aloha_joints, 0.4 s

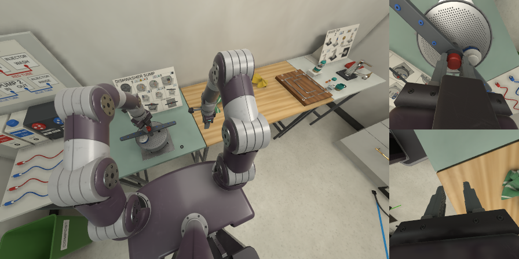R joints 9 17 34 106 0 23 90, 383 -242 1020, -1 0 -100, 98 -17 -1, 37. L joints -13 27 29 86 0 37 -129, 468 92 1038, 0 0 -100, -61 79 0, 29. Torso joints 832. Base. Camera 5 -25 1691, 47 -18 -86, -36 -93 0
[-0.233, 0.474, 0.507, 1.503, -0.002, 0.651, -2.252, 0.31, 0.164, 0.295, 0.591, 1.858, 0.003, 0.404, 1.578, 0.40, 0.832, 0.000, 0.000, 0.000]

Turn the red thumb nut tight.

[-0.233, 0.478, 0.505, 1.498, -0.003, 0.656, -2.263, 0.41, 0.164, 0.295, 0.591, 1.858, 0.003, 0.404, 1.578, 0.40, 0.832, 0.000, 0.000, 0.000]
